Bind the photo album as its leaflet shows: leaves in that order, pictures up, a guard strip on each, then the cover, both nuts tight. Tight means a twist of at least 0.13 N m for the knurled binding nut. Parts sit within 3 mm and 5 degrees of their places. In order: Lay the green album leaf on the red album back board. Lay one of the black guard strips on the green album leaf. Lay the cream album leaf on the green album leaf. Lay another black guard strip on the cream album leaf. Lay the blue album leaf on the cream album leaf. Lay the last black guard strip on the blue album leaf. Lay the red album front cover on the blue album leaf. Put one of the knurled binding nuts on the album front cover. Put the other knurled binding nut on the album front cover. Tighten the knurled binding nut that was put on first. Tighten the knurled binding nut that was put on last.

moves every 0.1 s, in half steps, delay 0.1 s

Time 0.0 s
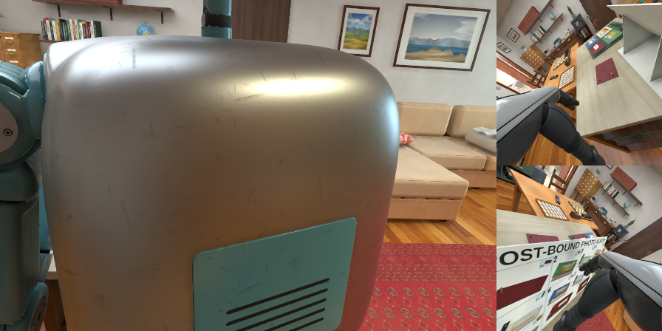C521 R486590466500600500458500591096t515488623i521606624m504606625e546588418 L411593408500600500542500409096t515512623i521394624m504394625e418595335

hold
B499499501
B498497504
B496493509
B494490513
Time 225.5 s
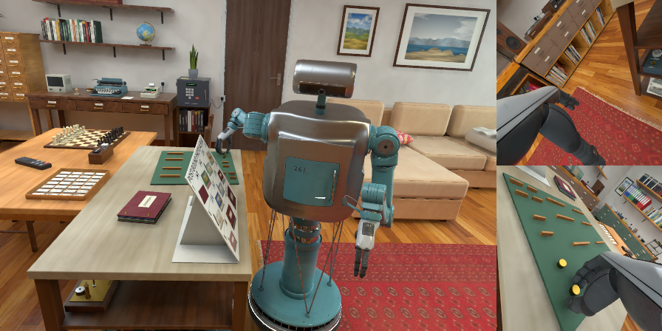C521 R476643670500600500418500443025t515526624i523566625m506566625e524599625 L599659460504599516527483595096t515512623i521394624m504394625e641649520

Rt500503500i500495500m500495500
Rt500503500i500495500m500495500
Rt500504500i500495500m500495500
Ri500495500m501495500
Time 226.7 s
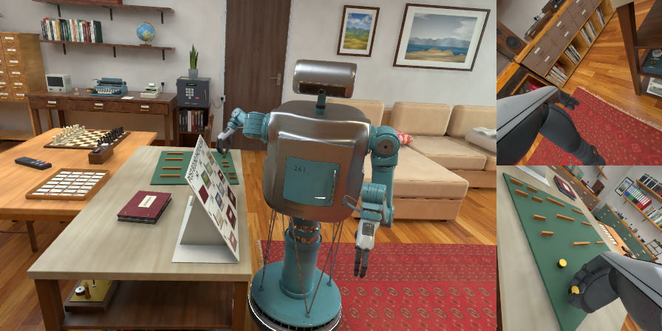C521 R476643671500600500418500443011t515532624i524558626m506558625e524599625 L599659460504599516527483595096t515512623i521394624m504394625e641649520

hold
hold
hold
R500498500
R500492500
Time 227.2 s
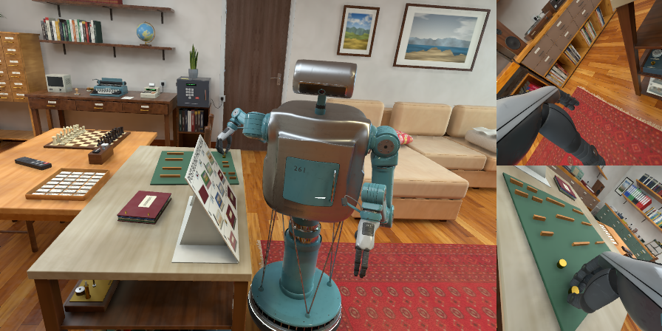C521 R476643670500600500418500443011t515532624i524557625m506558625e524599625 L599659460504599516527483595096t515512623i521394624m504394625e641649520

R500486500
R500474500
R500466500
R500464500t502513496m500494497
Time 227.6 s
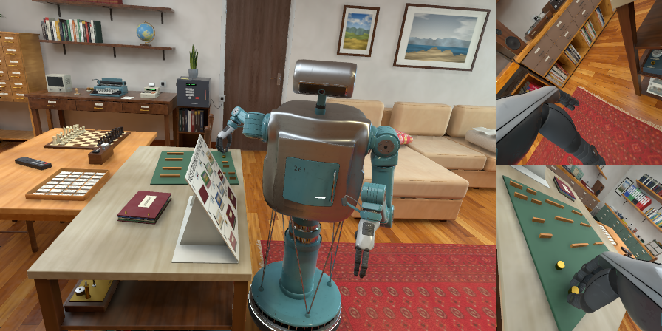C521 R476640671500600500418500443011t515532624i524557625m506558625e525598626 L599659460504599516527483595096t515512623i521394624m504394625e641649520

R500468500
R500480500
hold
hold
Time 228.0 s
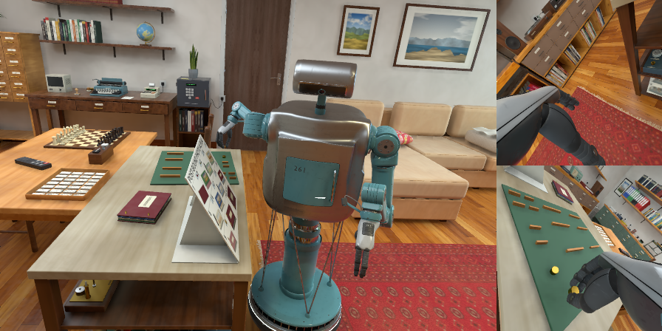C521 R476633671500600500418500443011t516532624i524557626m506558625e525595626 L599659460504599516527483595096t515512623i521394624m504394625e641649520

hold
R491498484
R479498465e513528488
R466498439e514550479 Le500500500
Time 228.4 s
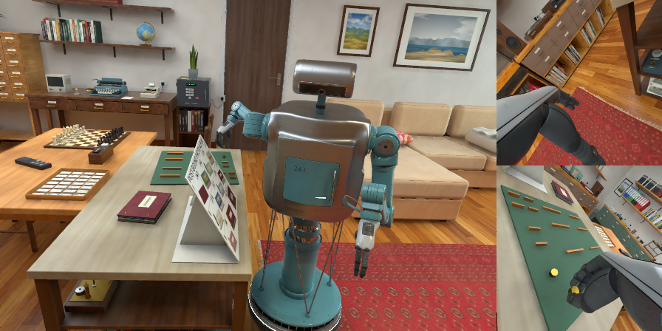C521 R474633668500600500418500443011t516532624i524557626m506558625e526595626 L599659461504599516527483595096t515512623i521394624m504394625e641649520

R454496420e507562475
R448494410e500562473
R446496405e496554474
R446496403e495544477
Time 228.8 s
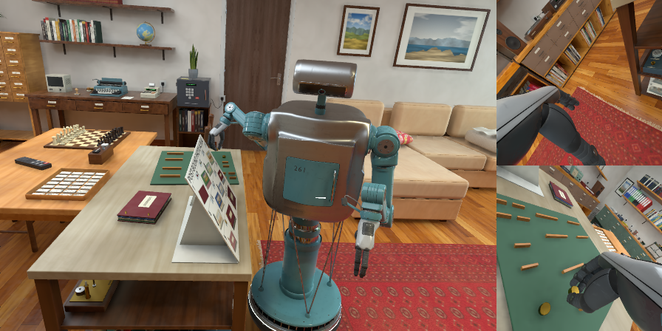C521 R465632651500600501418501443011t516532624i524557626m506558625e528607621 L599659461505599516527483595096t515512623i521394624m504394625e641649520

R446496403e491536481
R446496403e487534482
R445496401
R448496401
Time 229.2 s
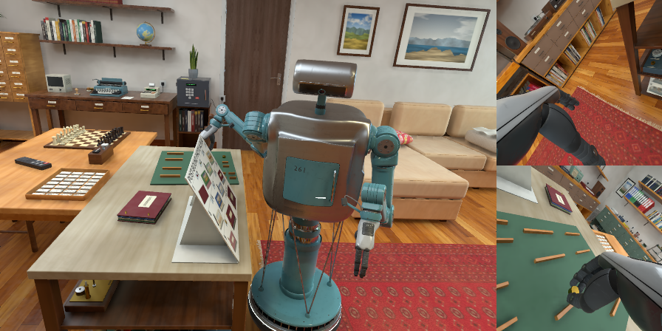C521 R454631631500600501418501443011t516532624i524557626m506558625e526615617 L599659460505599516527483595096t515512623i521394624m504394625e641649520

R448496401
R448498401e462524488
R448498401e455524487
R451496401e454520488
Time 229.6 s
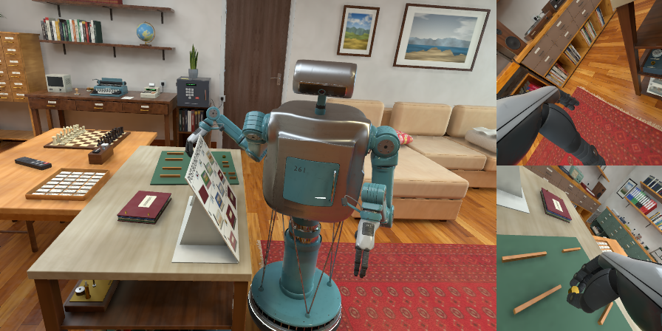C521 R443631610501600500418501443011t516532624i524557626m506558625e520620615 L599659460505599516527483595096t515512623i521394624m504394625e641650520

R451496401e450516489
R451498401e444512489
R451498399i498493497e438512486
R452498400
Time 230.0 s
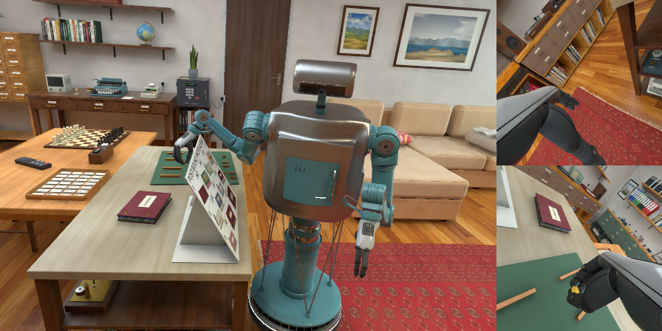C521 R432630589501600500418501443011t516532624i524557626m506558625e509623613 L599659460504599516527483595096t515512623i521394624m504394625e641649520

R454498399
R454498399
R455498397
R457500399
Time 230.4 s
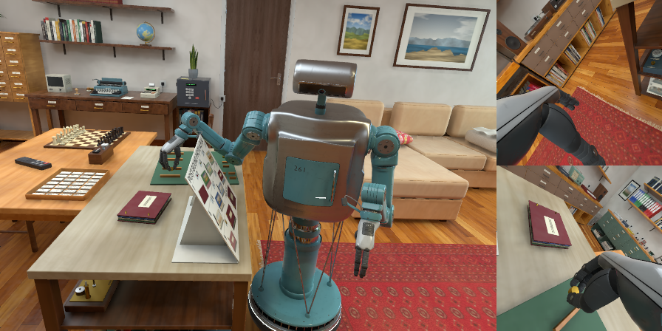C521 R423630567501600500418501443011t516532624i524557625m506558625e494624609 L599659460504599516527483595096t515512623i521394624m504394625e641649520

R458500398
R459500396
R461500398
R462502396
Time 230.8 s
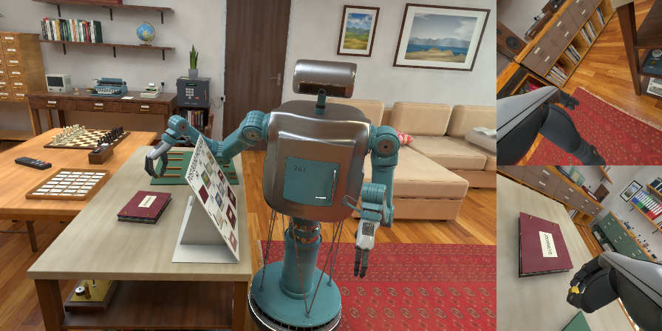C521 R413630543501600500418501443011t516532624i524557625m506558625e474621600 L599659460504599516527483595096t515512623i521394624m504394625e641649520

R464502395
R467504395
R468504394e439482436
R470506392e442480434
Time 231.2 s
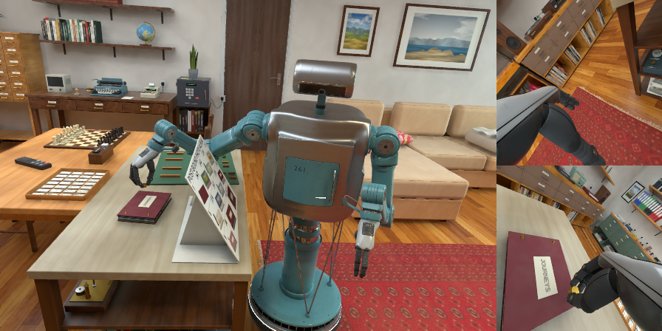C521 R407630523501600501418501443011t516532624i524557625m506558625e462617592 L599659460505599516527483595096t515512623i521394624m504394625e641649520

R472506393
R478508396
R480508404
R485514430
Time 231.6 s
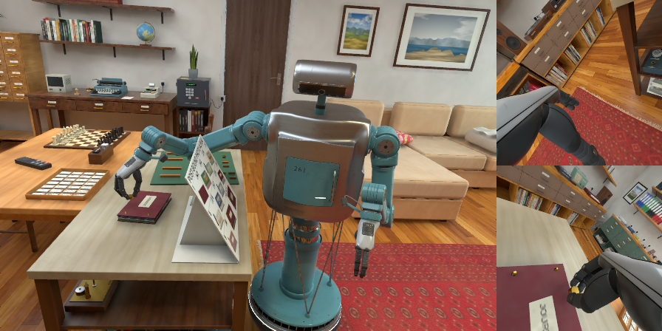C521 R401632501500600501418501443011t516532624i524557625m506558625e450610578 L599659460505599516527483595096t515512623i521394624m504394625e641650520

R492516459
R498512480
hold
hold
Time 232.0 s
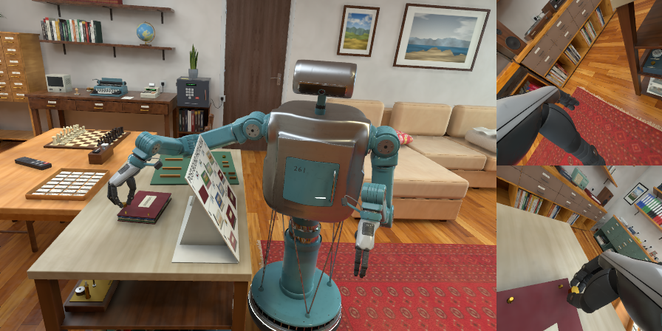C521 R400634493500600500418500443011t516532624i524557625m506558625e446606572 L599659460505599516527483595096t515512623i521394624m504394625e641650520

R500502500
hold
hold
hold
R508502490
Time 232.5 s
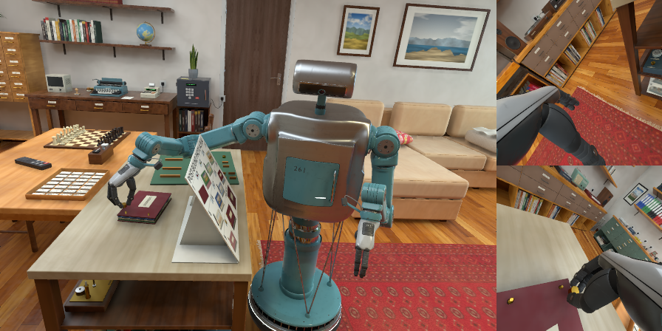C521 R400634493500600500418500443011t516532624i524557625m506558625e446606572 L599659460504599516527483595096t515512623i521394624m504394625e641650520

R515504481
R515504478
R514504482
R509508489
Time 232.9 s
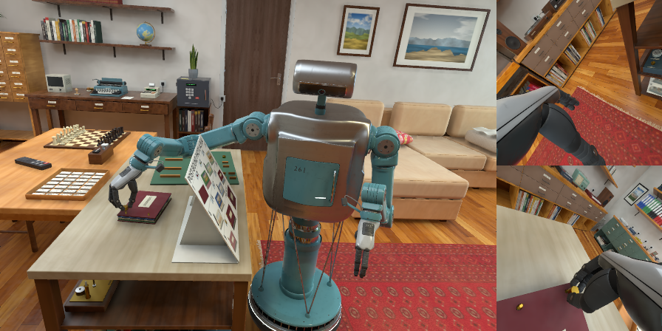C521 R402635489500600500418500443011t516532624i524557625m506558625e445606570 L599659460504599516527483595096t515512623i521394624m504394625e641650520

R504510496
R500512500
R500510500
R500508500t500512496m500495498
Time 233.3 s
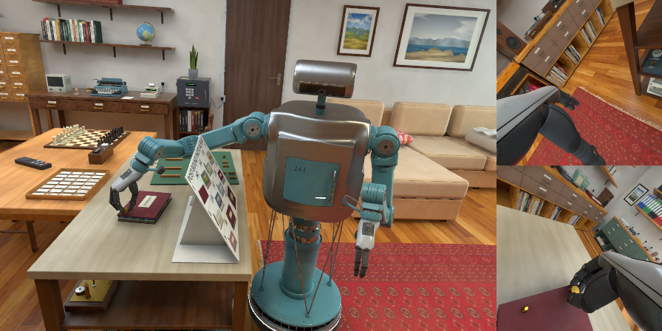C521 R403637488500600500418500443011t516532624i524557625m506558625e446606570 L599659460504599516527483595096t515512623i521394624m504394625e641650520

R500504500
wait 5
Rt500506499i499496499m500497499
Rt500499500i500499500m500499500
Ri500501500m500501500
Rt500499500i500502500m500502500
Rt500498500i500502500m500503500
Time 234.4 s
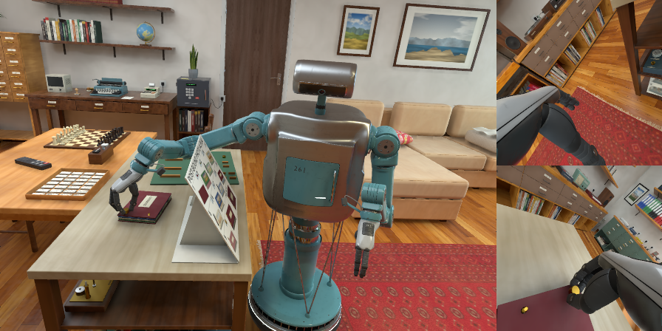C521 R403638488500600500418500443013t516530624i524558625m506558625e446606570 L599659460504599516527483595096t515512623i521394624m504394625e641650520

Rt500497500i500503500m500503500
R500500500t500492500i500510500m500510500
Ri500510500
Rt500496500m500507500
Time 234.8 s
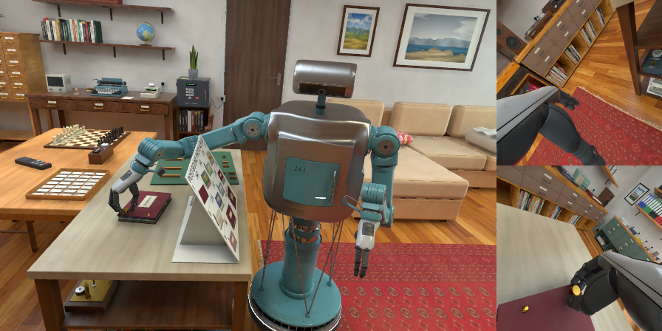C521 R403638488500600500418500443022t516527624i524563625m506564625e446607570 L599659460504599516527483595096t515512623i521394624m504394625e641650520

hold
hold
hold
R501490501
R501472504
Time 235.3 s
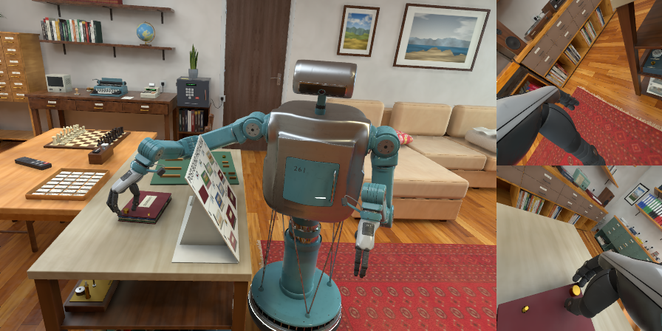C521 R403638488500600500418500443033t516523624i524570625m506571625e446607570 L599659460504599516527483595096t515512623i521394624m504394625e641650520

R506468527
R514480563
R523492593
R525498607
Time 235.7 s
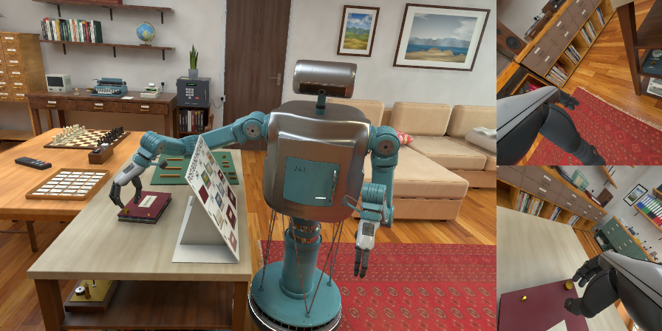C521 R405633494500600500418500443033t516523624i524570625m506571625e448608574 L599659460504599516527483595096t515512623i521394624m504394625e641650520

R523500611
R523502611
R525502613
R526502612
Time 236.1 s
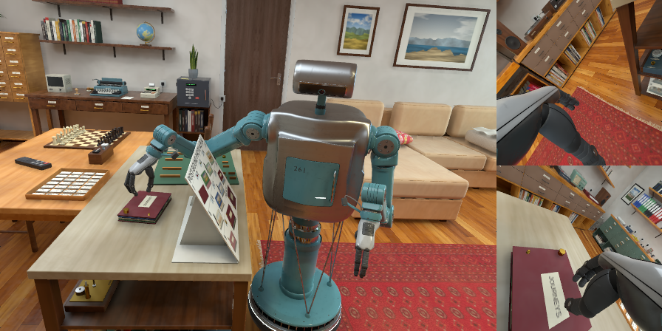C521 R409632517500600499418499443033t516523624i524570625m506571625e460618588 L599659460504599516527483595096t515512623i521394624m504394625e641650520

R527502610
R526502609
R527502610
R527502610
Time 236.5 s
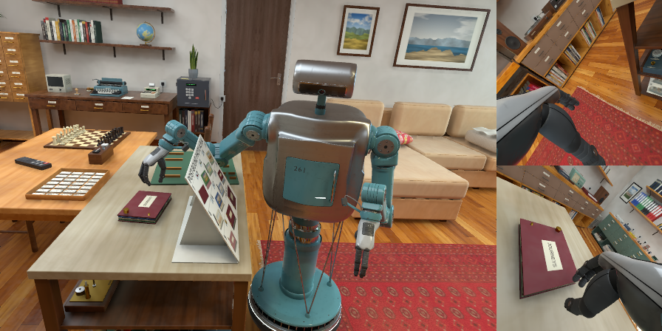C521 R415633540500600499418499443033t516523624i524570625m506571625e476624599 L599659460504599516527483595096t515512623i521394624m504394625e641650520

R529502609
R530502608
R530502608
R530502608
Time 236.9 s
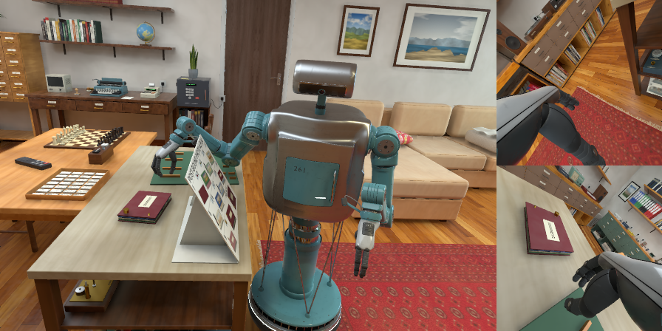C521 R421633564500600499418499443033t516523624i524570625m506571625e491625607 L599659460504599516527483595096t515512623i521394624m504394625e641650520

R530502608
R533500608
R533500608
R535502606
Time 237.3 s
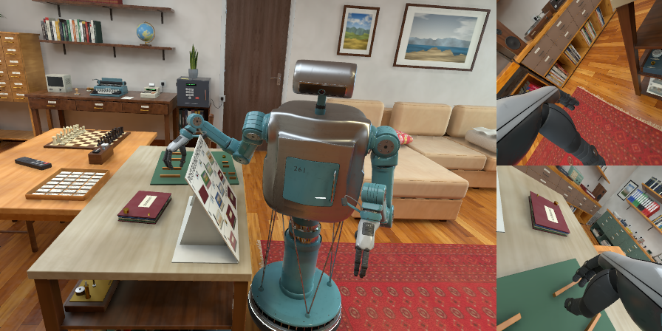C521 R428633589500600500418500443033t516523624i524570625m506571625e507622614 L599659460504599516527483595096t515512623i521394624m504394625e641650520

R536502605
R538502607
R539502605
R541502604e529480511
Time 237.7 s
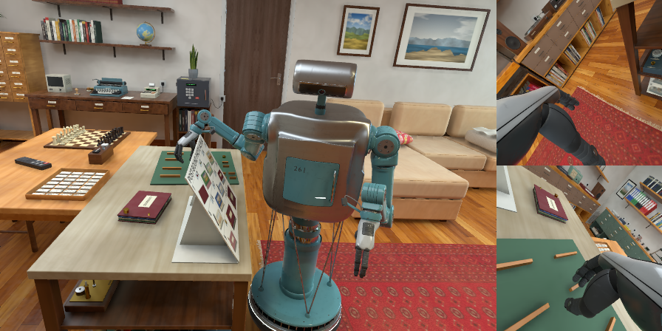C521 R436633612500600500418500443033t516523624i524570625m506571625e516617617 L599659460504599516527483595096t515512623i521394624m504394625e641650520

R543500601e521480511
R546502601
R551502600
R556502597
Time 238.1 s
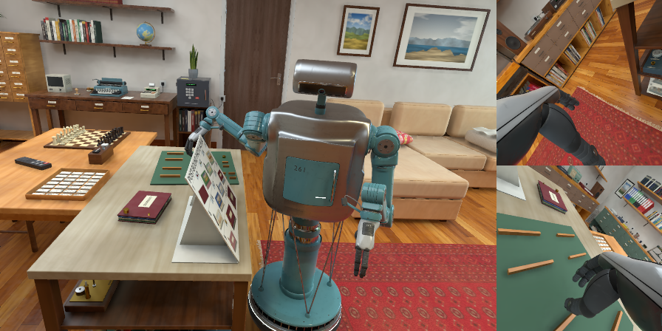C521 R444634631500600499418499443033t516523624i524570625m506571625e519614619 L599659460504599516527483595096t515512623i521394624m504394625e641649520

R561502593
R568502587
R576502574
R587502556e530484503
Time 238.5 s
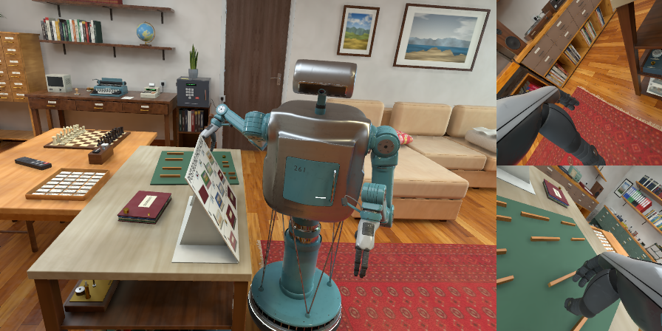C521 R457634651500600499418500443033t516523624i524570625m506571625e523607622 L599659460504599516527483595096t515512623i521394624m504394625e641649520

R579502536e524506491
R562502517e517514489
R537502505e509516489
R517502501e499514493
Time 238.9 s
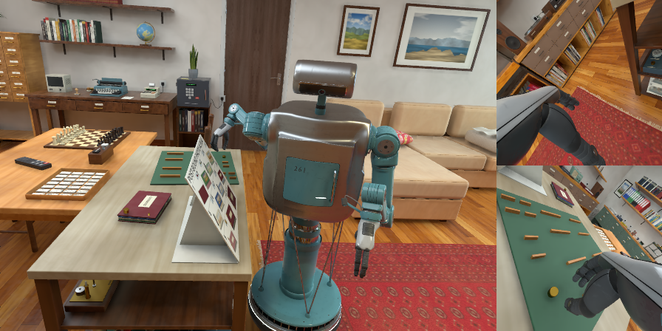C521 R472634659500600500418500443033t516523624i524570625m506571625e528606622 L599659461504599516527483595096t515512623i521394624m504394625e641650520

Re494508497
R500500500
hold
hold
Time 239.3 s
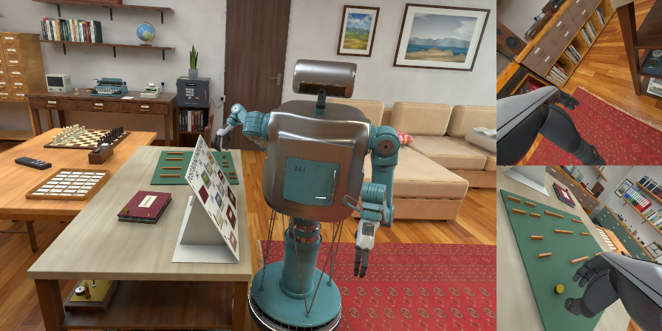C521 R475635660500600500418500443033t516523624i524570625m506571625e528608621 L599658460504599516527483595096t515512623i521394624m504394625e641649520

hold
hold
R506508492e500516492
R514518482e502536479
R514526479e497540479
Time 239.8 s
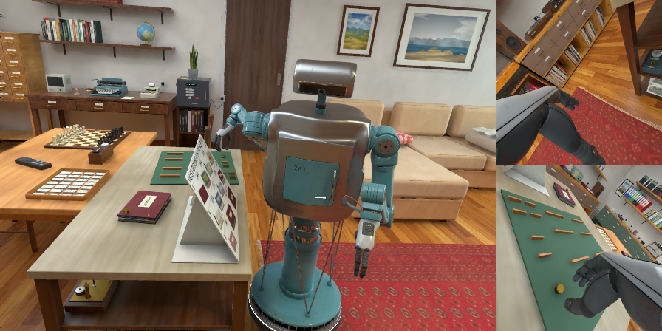C521 R475635659500600500418500443033t516523624i524570625m506571625e528609620 L599659461504599516527483595096t515512623i521394624m504394625e641649520

R512528484e498536477
R506528492e494526484
R503526497
R500516500
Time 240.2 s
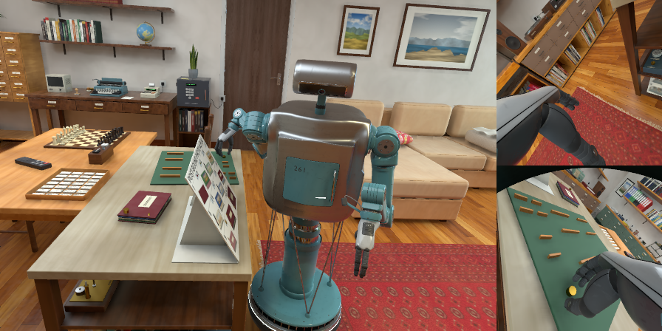C521 R478641656500600500418500443033t516523624i524570625m506571625e527617616 L599659460504599516527483595096t515512623i521394624m504394625e641649520

hold
hold
hold
Rt500505500i500495500m500495500
hold
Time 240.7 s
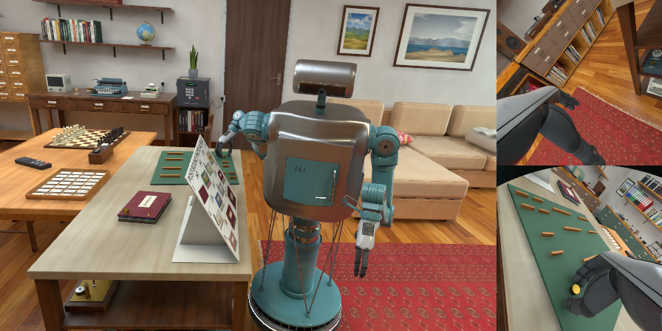C521 R478643656500600500418500443031t516524624i524569625m506570625e527617615 L599659460504599516527483595096t515512623i521394624m504394625e641649520

Ri500495500m500495500
Rt499503500i500495500m500495500
Rt499503500i500495500m500495500
Rt500503500i500494500m500495500
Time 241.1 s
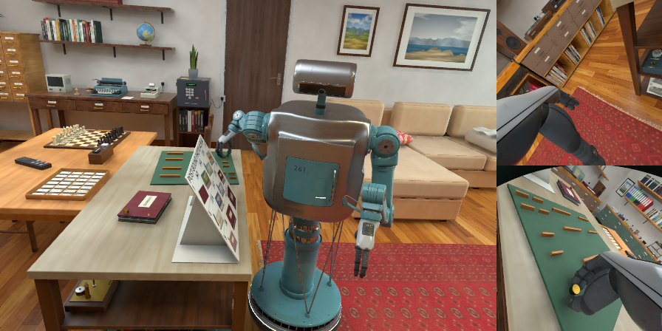C521 R478643656500600500418500443019t515529624i524562626m506563625e527617615 L599659460504599516527483595096t515512623i521394624m504394625e641649520

Rt500503500i499494500m500495500
Rt500503500i499494500m500495500
Rt500499501i500499500m500495500
Rt500504499i500497499m500498499
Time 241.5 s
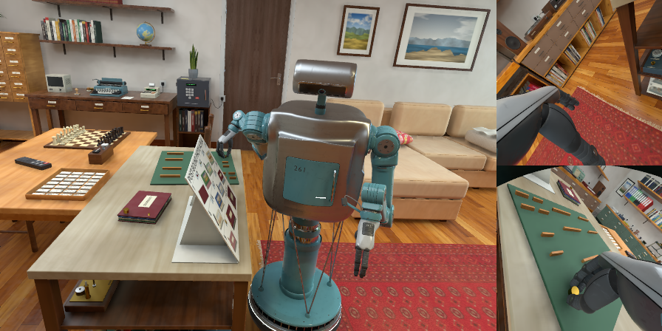C521 R478643656500600500418500443014t515529625i524558626m506558626e527617615 L599659460504599516527483595096t515512623i521394624m504394625e641649520

Rt501510497i499496498m500497498
Rt501511497m500498498
Rm500497498
Ri499494498m500495498
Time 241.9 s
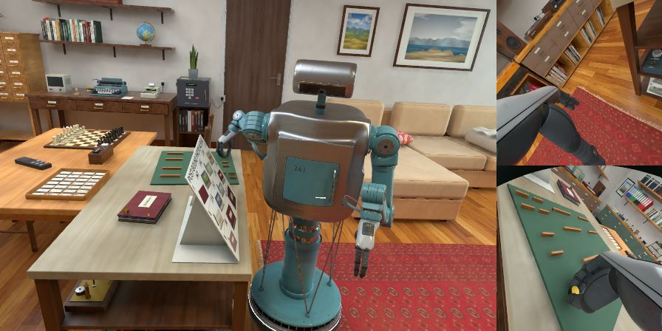C521 R478643656500600500418500443012t515531624i524558626m506558625e527617615 L599659460504599516527483595096t515512623i521394624m504394625e641649520

Rt501509498
hold
hold
hold
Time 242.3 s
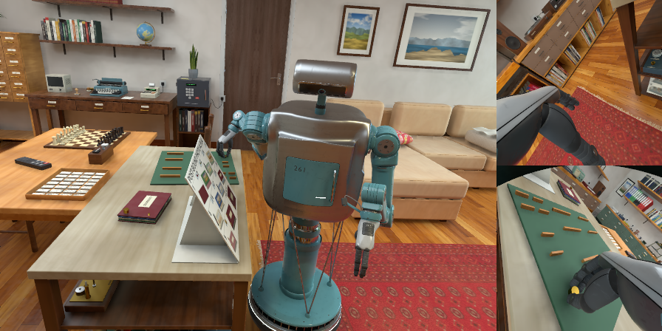C521 R478643656500600500418500443012t515531624i524557625m506558625e527617615 L599659460504599516527483595096t515512623i521394624m504394625e641649520

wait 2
R500498500
R500492500
R500486500
R500474500
R500466500
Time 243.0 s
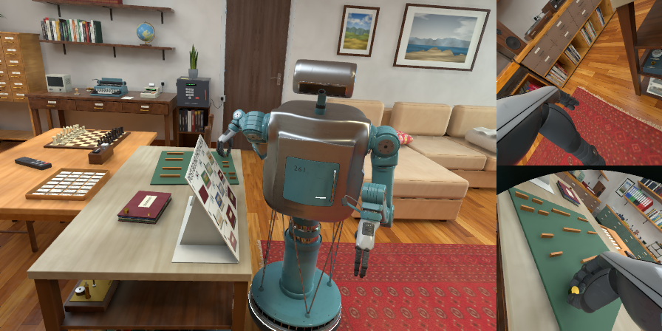C521 R478641656500600500418500443012t515531624i524557625m506558625e527617616 L599659460504599516527483595096t515512623i521394624m504394625e641649520

R500464500
R500468500
R500480500e507486507
R500492500
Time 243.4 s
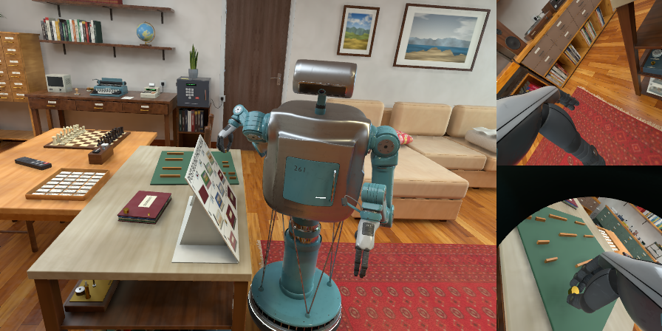C521 R478634656500600500418500443011t515531624i524557625m506558625e528614618 L599659460504599516527483595096t515512623i521394624m504394625e641649520

hold
hold
R488498487
R472496469
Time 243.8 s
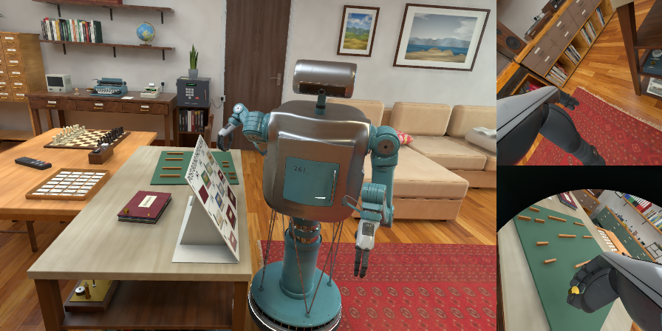C521 R478633656500600500418500443011t515531624i524557625m506558625e528613618 L599659460504599516527483595096t515512623i521394624m504394625e641649520

R451494450
R436492436e492516491
R428490424e496508496
R427490417t501511497e500504497
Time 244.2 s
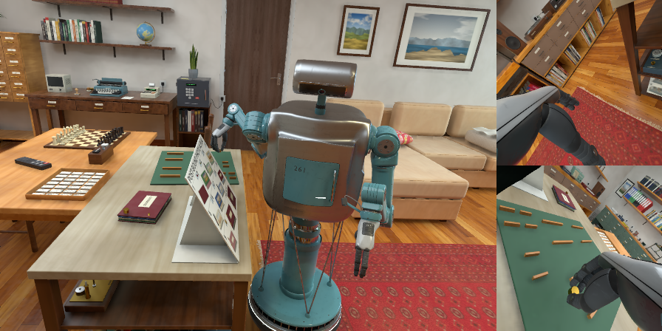C521 R469632646500600500418501443011t515531624i524557625m506558625e527616616 L599659460504599516527483595096t515512623i521394624m504394625e641649520

R428492415t501512497m500495498e500496503
R428492415t501514496i498493498m500494497e484500504
R430492412
R432492410
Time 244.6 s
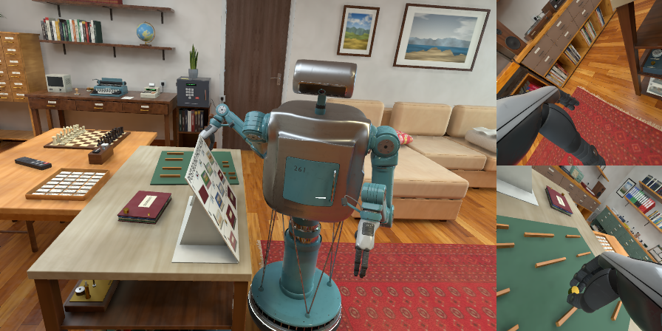C521 R454630629501600501418501443011t515532624i524557626m506558625e525616617 L599659461504599516527483595096t515512623i521394624m504394625e641649520

R436494409
R439494407
R442494404e445516490
R445496404e443516487
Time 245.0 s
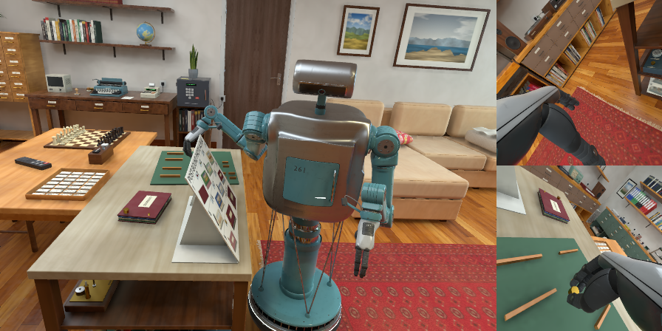C521 R440629609501600500418501443011t515532624i524557626m507558625e516619616 L599659460504599516527483595096t515512623i521394624m504394625e641650520

R448496401e440512487
R452496400e441510486
R455498397e438508483
R458498398
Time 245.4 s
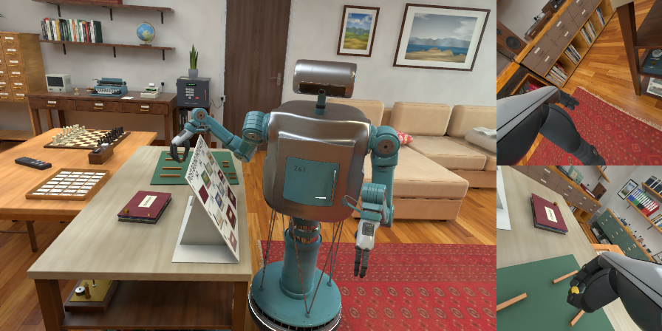C521 R429628588501600500418501443011t515532624i524557626m507558625e503621613 L599659460504599516527483595096t515512623i521394624m504394625e641649520

R464500395
R468500394
R472500393
R475502393
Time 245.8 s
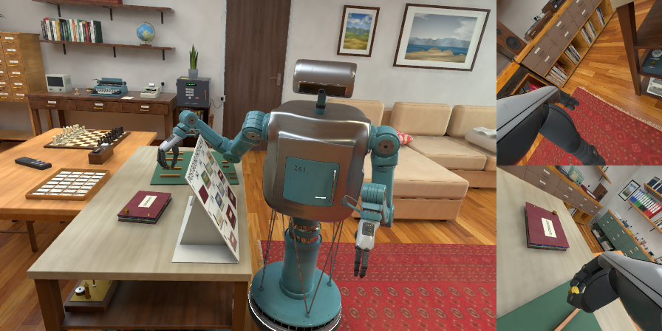C521 R421628566501600500418501443011t515532624i524557626m507558625e489622609 L599659460504599516527483595096t515512623i521394624m504394625e641649520

R480504391
R484504390
R491504389
R494506389
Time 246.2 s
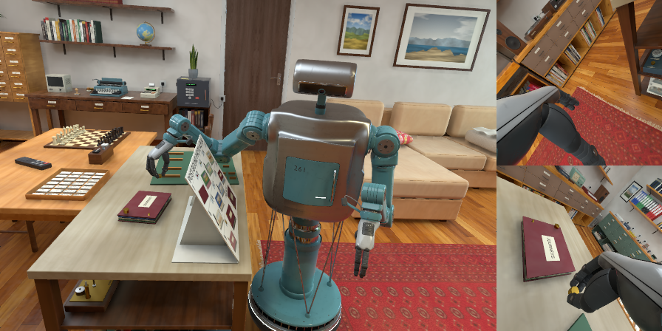C521 R417629540500600500418501443011t515532624i524557626m507558625e472619600 L599659460505599516527483595096t515512623i521394624m504394625e641649520

R497506389
R502508390
R508508390
R509508391
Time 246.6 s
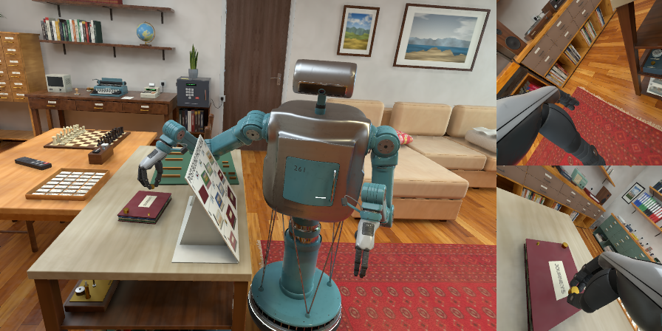C521 R416630519500600500418501443011t515532624i524557626m507558625e462616592 L599659460505599516527483595096t515512623i521394624m504394625e641649520

R512510394e446472435
R513512402e453472437
R510514428e470478455
R506514459
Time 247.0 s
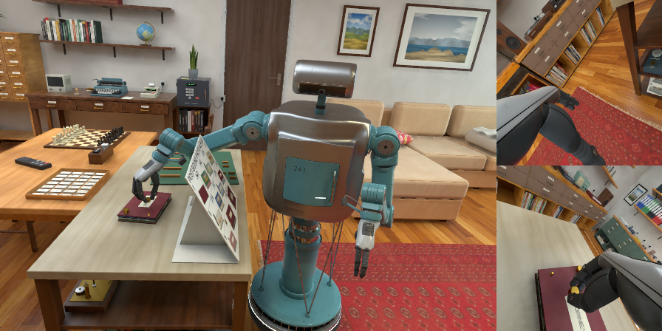C521 R419632497500600501418501443011t515532624i524557626m507558625e450609579 L599659460505599516527483595096t515512623i521394624m504394625e641650520

R504512480
hold
hold
hold
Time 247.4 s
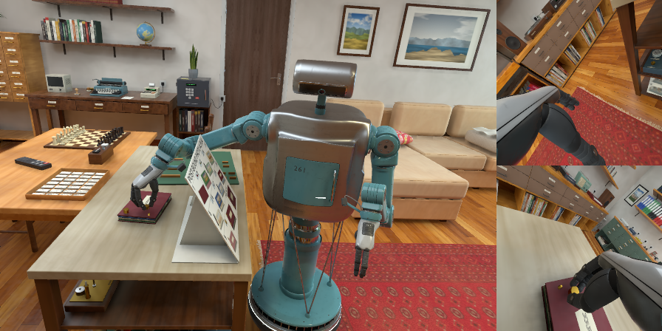C521 R420634491500600500418500443011t515532624i524557626m507558625e448608575 L599659460504599516527483595096t515512623i521394624m504394625e641649520

hold
hold
hold
R508502490
R515504481
